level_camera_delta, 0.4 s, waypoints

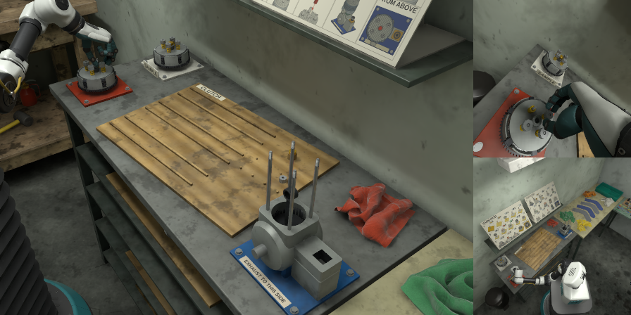R -409 659 1328, 0 100 0, 84 0 54, 19, tips 16 30 124, 24 63 126, 6 64 125, -10 41 66, -21 39 59. Base. Camera 759, 0 61 79, 100 0 0

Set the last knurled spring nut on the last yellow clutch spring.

R500481499500500500501t500500500i500500500m499502500r500500500l500500500 B500500500
